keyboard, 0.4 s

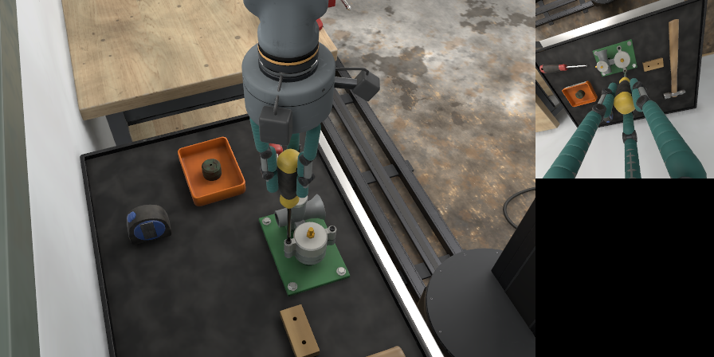R 17 572 456, 1 100 0, 72 -1 -70, 31. Base. Camera 1775, -2 78 62, 100 2 0

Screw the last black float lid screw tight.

> e51 x31
